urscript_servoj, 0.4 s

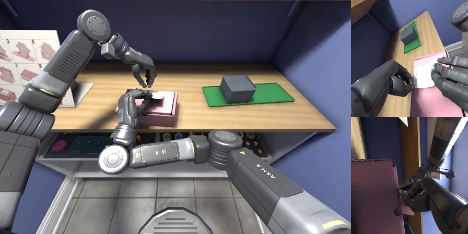R joints 71 -10 -88 96 -46 -109 30, 501 107 968, 80 -55 -22, 53 49 70, 0, tips 16 42 124, 21 53 125, 4 50 125, -12 46 121, -27 50 109. L joints 88 30 -51 79 88 -87 -22, 582 116 971, 0 0 -100, -39 92 0, 3, tips 15 -38 124, 21 -55 126, 4 -56 126, -12 -56 122, -27 -58 109. Torso joints 187. Base. Head 0 40. Camera 156 3 1266, 65 0 -76, 0 -100 0
servoj([1.2387, -0.1822, -1.5373, 1.6708, -0.7964, -1.9008, 0.5237]) # right
rq_move(255) # right
set_thumb([0.016, 0.042, 0.124]) # right
set_index([0.021, 0.053, 0.125]) # right
set_middle([0.004, 0.050, 0.125]) # right
set_ring([-0.012, 0.046, 0.121]) # right
set_little([-0.027, 0.050, 0.109]) # right
servoj([1.5445, 0.5283, -0.8874, 1.3854, 1.5383, -1.5153, -0.3891]) # left
rq_move(248) # left
set_thumb([0.015, -0.038, 0.124]) # left
set_index([0.021, -0.055, 0.126]) # left
set_middle([0.004, -0.056, 0.126]) # left
set_ring([-0.012, -0.056, 0.122]) # left
set_little([-0.027, -0.058, 0.109]) # left
set_torso([0.187])
set_base([0.000, 0.000, 0.0000])
set_head([0.0017, 0.6977])

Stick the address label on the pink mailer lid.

servoj([1.2383, -0.1849, -1.5377, 1.6674, -0.7969, -1.9005, 0.5238]) # right
set_thumb([0.017, 0.049, 0.122]) # right
set_index([0.020, 0.047, 0.123]) # right
set_middle([0.005, 0.047, 0.123]) # right
servoj([1.4815, 0.4983, -0.9148, 1.4406, 1.4805, -1.4491, -0.3366]) # left
set_middle([0.004, -0.056, 0.125]) # left
set_base([0.000, 0.000, 0.0002])
